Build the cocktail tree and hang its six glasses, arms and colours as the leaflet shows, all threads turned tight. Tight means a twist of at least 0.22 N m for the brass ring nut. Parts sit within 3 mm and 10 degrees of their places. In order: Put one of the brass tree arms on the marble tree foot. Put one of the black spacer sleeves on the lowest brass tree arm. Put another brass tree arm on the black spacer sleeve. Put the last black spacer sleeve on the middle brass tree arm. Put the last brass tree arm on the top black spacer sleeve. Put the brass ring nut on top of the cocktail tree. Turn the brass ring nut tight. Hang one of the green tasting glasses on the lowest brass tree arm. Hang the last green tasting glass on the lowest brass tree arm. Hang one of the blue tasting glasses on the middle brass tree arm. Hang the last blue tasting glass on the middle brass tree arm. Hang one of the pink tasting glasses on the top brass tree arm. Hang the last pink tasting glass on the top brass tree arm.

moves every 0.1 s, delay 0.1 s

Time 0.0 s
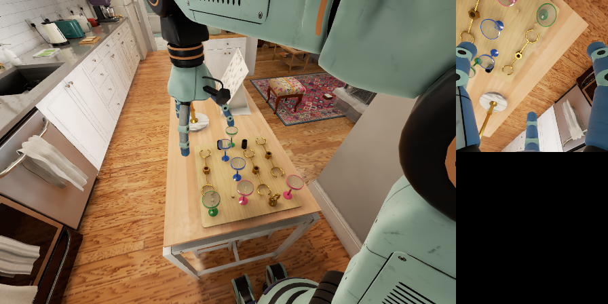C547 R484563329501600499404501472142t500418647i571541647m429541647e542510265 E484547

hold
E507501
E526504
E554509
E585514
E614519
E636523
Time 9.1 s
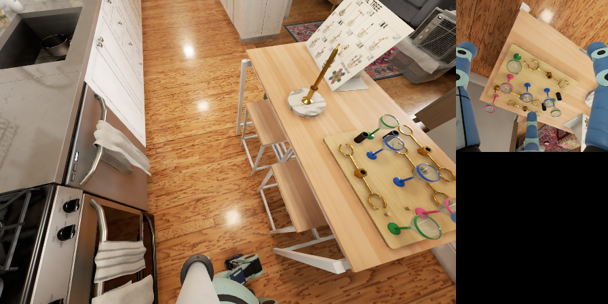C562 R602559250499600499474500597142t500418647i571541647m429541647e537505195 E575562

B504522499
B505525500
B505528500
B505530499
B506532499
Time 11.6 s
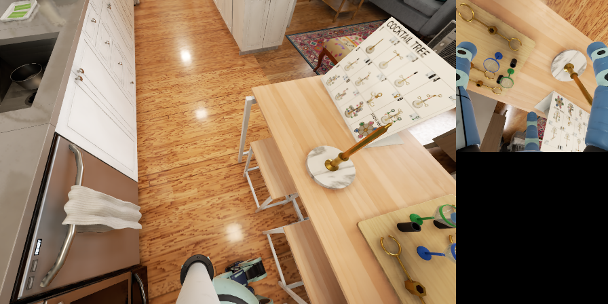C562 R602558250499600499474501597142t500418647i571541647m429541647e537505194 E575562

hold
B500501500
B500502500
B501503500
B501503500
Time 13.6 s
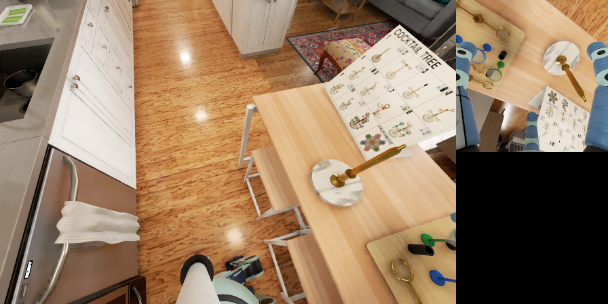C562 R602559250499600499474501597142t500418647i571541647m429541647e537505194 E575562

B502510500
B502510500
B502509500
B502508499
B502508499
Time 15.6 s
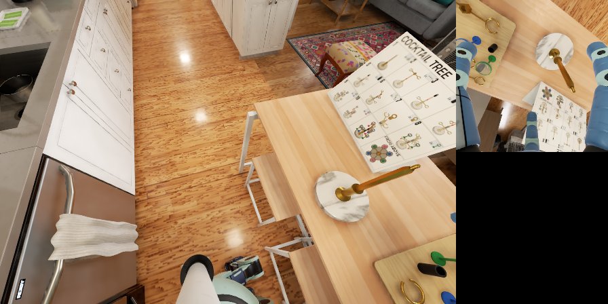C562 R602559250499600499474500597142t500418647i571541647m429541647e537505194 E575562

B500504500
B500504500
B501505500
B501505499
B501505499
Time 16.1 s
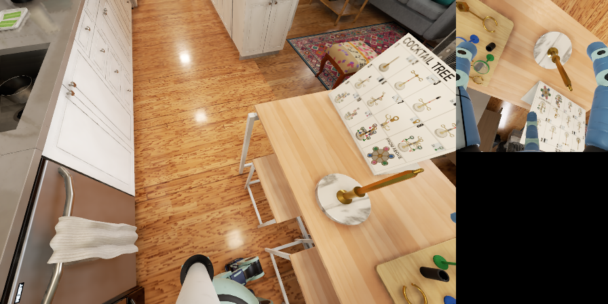C562 R602558250499600499474500597142t500418647i571541647m429541647e537505194 E575562

B501505500
B501505500
B501505500
B501504500
B501503500
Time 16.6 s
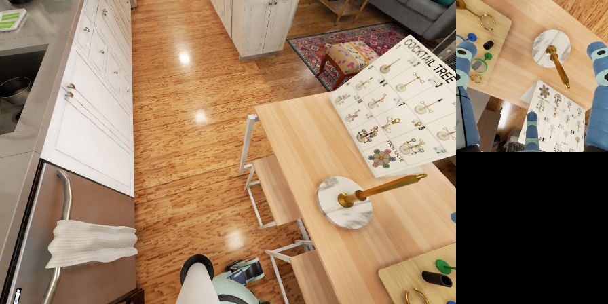C562 R602559250499600499474501597142t500418647i571541647m429541647e537505194 E575562

B500499500
hold
hold
hold
hold
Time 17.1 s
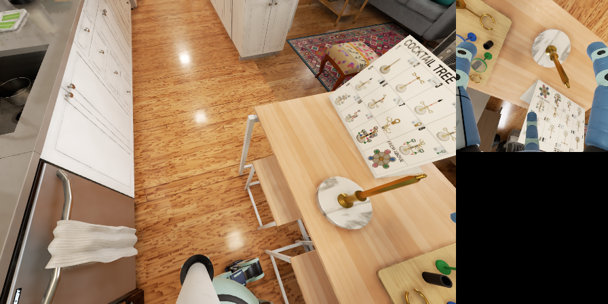C562 R602558250499600499474500597142t500418647i571541647m429541647e537505194 E575562

hold
hold
hold
hold
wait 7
B500498500
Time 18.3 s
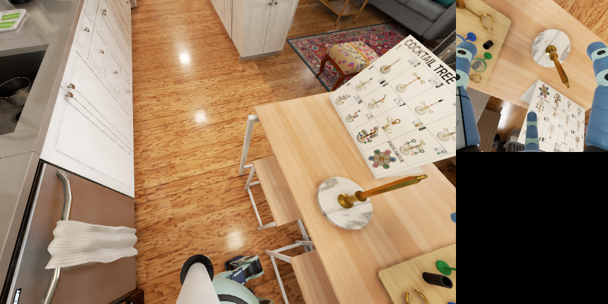C562 R602559250499600499474501597142t500418647i571541647m429541647e537505194 E575562

B499496500
B499495500
B499495500
B500501500 E499499
E487498
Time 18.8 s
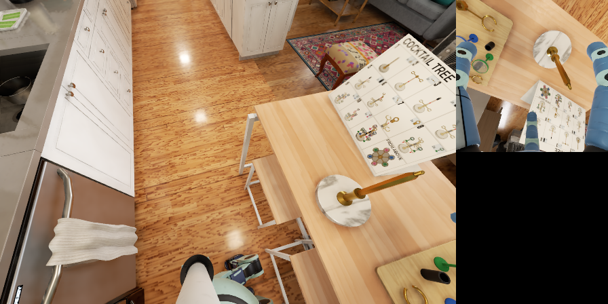C562 R602559250499600500474500597142t500418647i571541647m429541647e537505194 E575562

E464496
E433493
E403489
E376486
E356484
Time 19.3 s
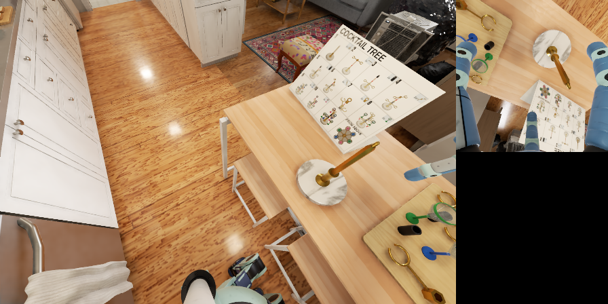C560 R589559285500600499441500580142t500418647i571541647m429541647e549506208 E554560

E343483
E338482
E342483
E355484
E376486
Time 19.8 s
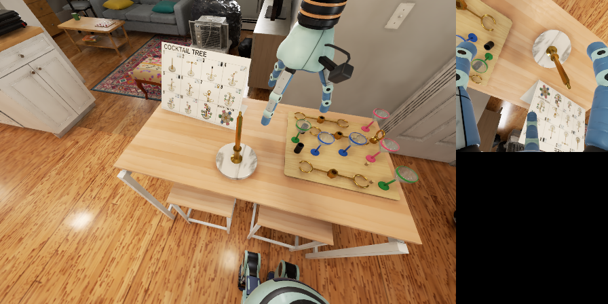C554 R520561331500600499400501508142t500418647i571541647m429541647e552508250 E505554

E403489
E435493
hold
hold
hold
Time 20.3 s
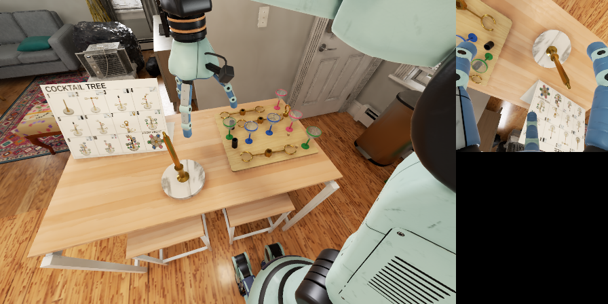C552 R484562330501600499404501473142t500418647i571541647m429541647e542508266 E484552

hold
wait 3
R500501500
Re500496500
Re501491499
Re501486499
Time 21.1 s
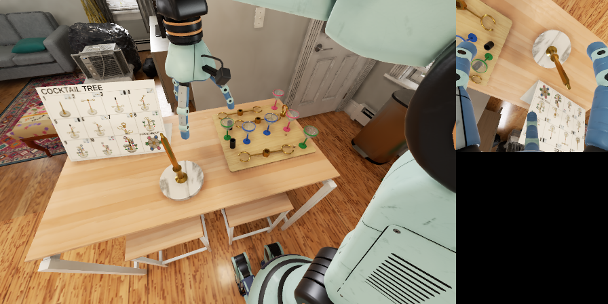C552 R484563330501600500404501472142t500418647i571541647m429541647e542508266 E484552

R500502500e501483499
Re500480499
Re500478500
Re499478500
R500500501e499478501
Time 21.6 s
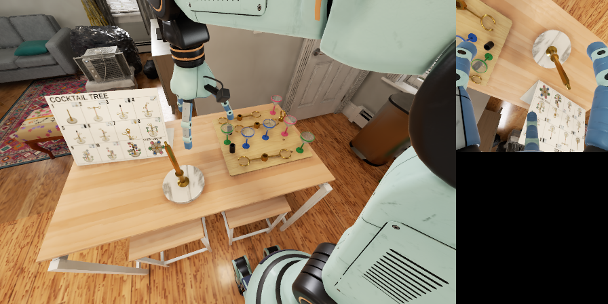C552 R484574330501600499404501472142t500418647i571541647m429541647e542508266 E484552

Re499480501
R500499500e499484501
Re499488500
hold
hold
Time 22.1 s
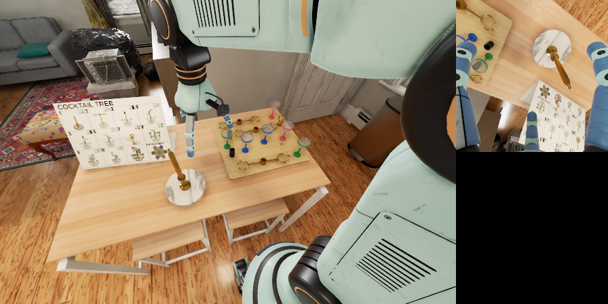C552 R484581331501600499404500472142t500418647i571541647m429541647e541507267 E484552

hold
hold
hold
hold
R505502503500499500500t500509500i492495500m508495500
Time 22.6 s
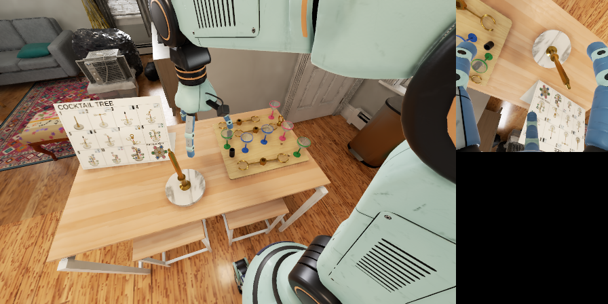C552 R484581331501600499404500472142t500418647i571541647m429541647e541507267 E484552

R512505506500497500500t500512500i490494500m510494500
R521508510500495500500t500511500i491495500m510495500
R528511513500494500500t500508499i491495499m509495499
R535514516500493500500t500506500i491495500m509495500
R538516518501492500500t500505500i491495500m509494500
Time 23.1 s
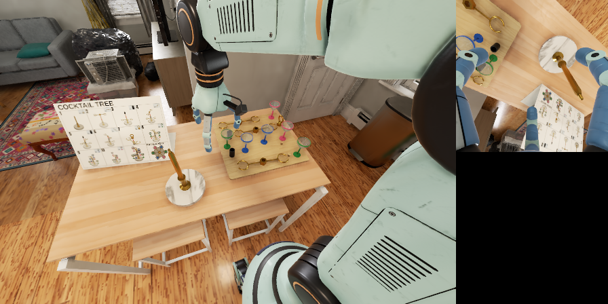C552 R496586337500600499407500463114t500434647i556532647m445532647e544507266 E484552

R539517518501491499500t500506500i490494500m510494500
R540518518501491499500t500507500i490494500m510494500
R539519518501491499500t500508500i490494500m510495500
R538520517501492499500t500508500i490494500m510494500
R536525517501492500500t500508500i490494500m510494500
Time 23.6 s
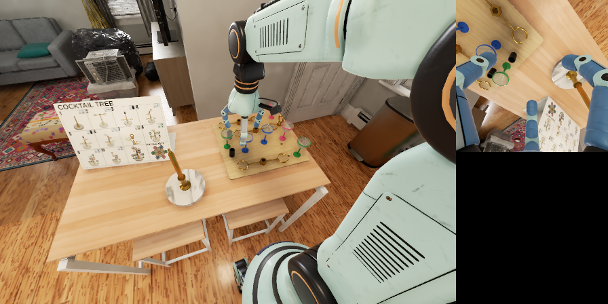C552 R517596347500600500414500448085t500444647i541524647m459524647e545507269 E484552

R533528516501493500500t500508500i489494500m510494500
R529533514500494499500t500508500i490494500m510494500
R526537512500494499500t500511500i495497500m505497500
R522539510501495499500t500512500i496498500m504498500
R520541509501496499500t500512500
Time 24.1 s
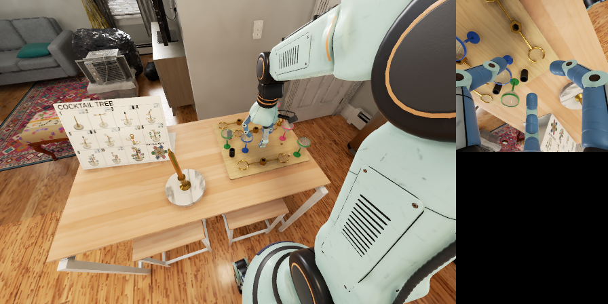C552 R533615354500600499421499438057t500459647i530517647m470517647e546510279 E484552

R519541509501496499500t500503499i494497498m506497498
R518541509501496500500t500508497i486492495m514492495
R516538508501497500500t500503499i497498499m503498499
R513534506501497499500t500508499i495497499m505497499
R510526504t500499502i508504503m492504503
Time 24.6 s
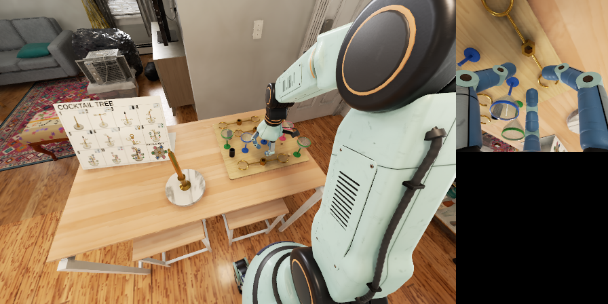C552 R542636358500600500426500433038t500469645i522512645m478512645e546516293 E484552

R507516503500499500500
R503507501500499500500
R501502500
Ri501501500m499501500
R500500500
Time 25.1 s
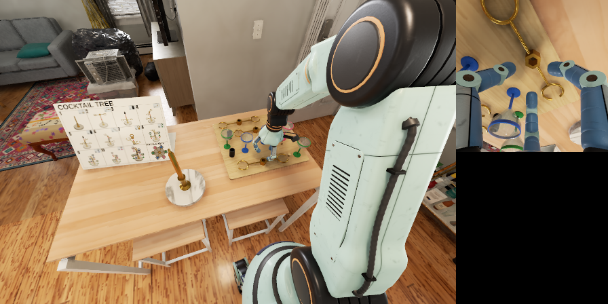C552 R544641359500600500427500432048t500468647i528516647m472516647e547518296 E484552

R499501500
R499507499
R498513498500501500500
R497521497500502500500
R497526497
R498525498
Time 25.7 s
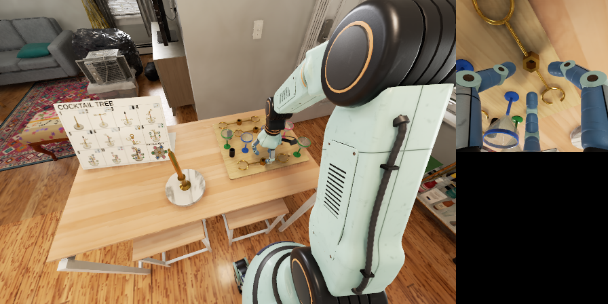C552 R543648358500600500426500433049t500467647i528516647m472516647e546521301 E484552

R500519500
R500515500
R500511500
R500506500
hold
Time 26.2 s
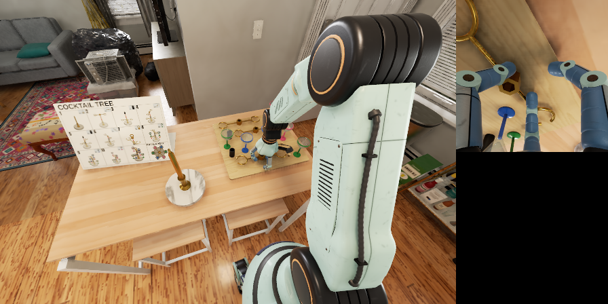C552 R543657358500600500426500433049t500467647i528516647m472516647e546524306 E484552

hold
hold
R500493500
R500485499
R500477499500501501500
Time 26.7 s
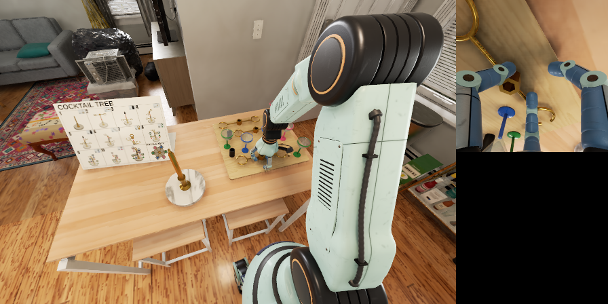C552 R543654357500600500426500433049t500467647i528516647m472516647e546523303 E484552

R500473500
R501476500500500500500
R501483500
R500491500
hold
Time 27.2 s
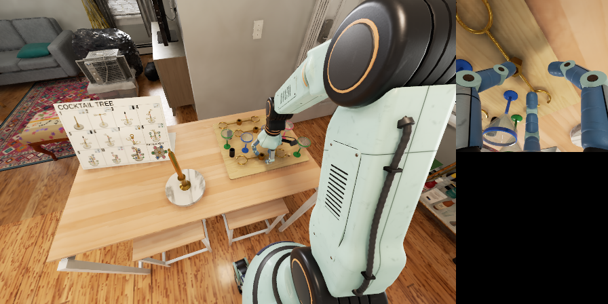C552 R543643357500600500425500434049t500467647i528516647m472516647e547518297 E484552

hold
hold
R501499500500508500500
R503499501500519500500
R504498501500529500500
R505498501500537501500
